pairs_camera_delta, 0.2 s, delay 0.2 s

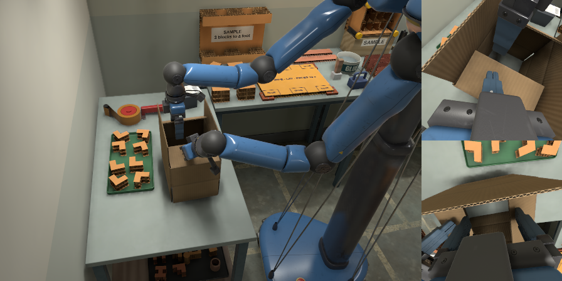R -124 -51 1268, -3 74 67, -24 -65 72, 94. L -85 38 1211, -42 13 90, 83 -35 44, 0. Base. Camera 1048, 3 -75 -66

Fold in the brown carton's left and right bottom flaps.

R: position x=+2 y=+44 z=+18 rotation rx=-0.4 ry=+0.1 rz=-0.1 | L: position x=+1 y=+9 z=+3 rotation rx=-0.1 ry=+0.2 rz=-0.2 grip=+5 | base forward=+0 left=+0 turn_left=+0.0
